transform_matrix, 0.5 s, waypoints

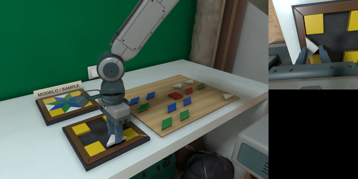R 436 397 44, 0 -1 -100, 100 0 0, 34. Base. Camera 13 617 418, 75 -52 -42, -57 -82 0
matrix: 0.005 1.000 0.000 0.436 1.000 -0.005 -0.006 0.397 -0.006 0.000 -1.000 0.044; gripper: 0.034
base: 0.000 0.000 0.000

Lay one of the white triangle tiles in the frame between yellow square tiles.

matrix: 0.005 1.000 0.000 0.436 1.000 -0.005 -0.006 0.397 -0.006 0.000 -1.000 0.034; gripper: 0.031
base: 0.000 0.000 0.001
